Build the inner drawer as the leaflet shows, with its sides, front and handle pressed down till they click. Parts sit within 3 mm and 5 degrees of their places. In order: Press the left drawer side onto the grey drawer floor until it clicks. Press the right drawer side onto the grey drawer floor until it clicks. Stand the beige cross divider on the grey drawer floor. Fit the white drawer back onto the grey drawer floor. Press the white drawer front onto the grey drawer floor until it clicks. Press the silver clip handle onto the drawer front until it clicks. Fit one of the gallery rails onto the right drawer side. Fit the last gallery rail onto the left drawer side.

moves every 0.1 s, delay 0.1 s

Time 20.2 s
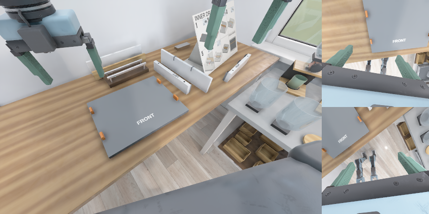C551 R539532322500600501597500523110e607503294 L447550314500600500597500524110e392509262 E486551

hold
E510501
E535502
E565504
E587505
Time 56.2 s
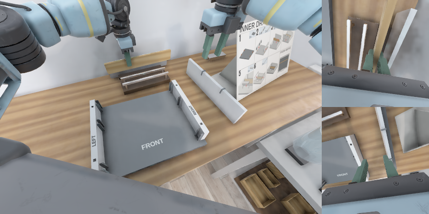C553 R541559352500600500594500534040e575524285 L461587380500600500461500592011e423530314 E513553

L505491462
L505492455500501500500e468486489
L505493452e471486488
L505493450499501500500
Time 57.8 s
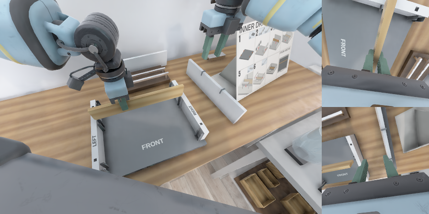C553 R541559352500600500594500534040e576525285 L468584315500600499465501594011e394520302 E513553

hold
L501502500501500501500
L501506499
L501508499
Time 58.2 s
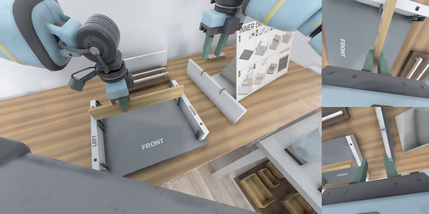C553 R541559352500600501594500534040e576525285 L469585315499600500465500594011e394520303 E513553

L501509500
L500512500
L500515500
L500518500
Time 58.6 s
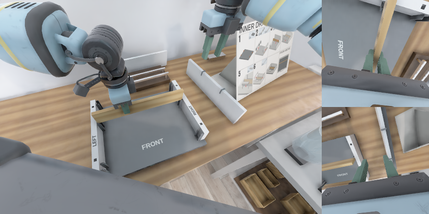C553 R541559352500600501594500534040e575525285 L469590315499600500465500594011e395522303 E513553

L500521500
L500521500e503508503
L500519500e504506503
L500514500
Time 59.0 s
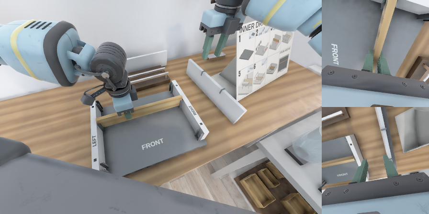C553 R541559352500600500594500534040e575525285 L469599315499600499465500594011e396526305 E513553

L500509500
L500506500
L500504500
hold
hold
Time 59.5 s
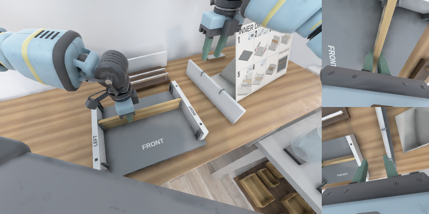C553 R541560353500600501594500534040e576525286 L469602316499600500465500594011e396528306 E513553

L500504500500500500514
hold
hold
hold
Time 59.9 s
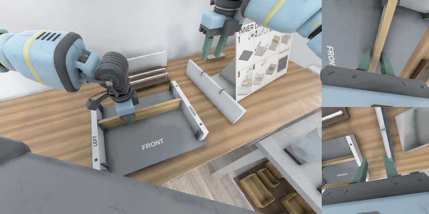C553 R541560353500600500594500534040e576525285 L469603316499600500465500594025e396529306 E513553

L500495499
L500487500
L500476501
L500464503
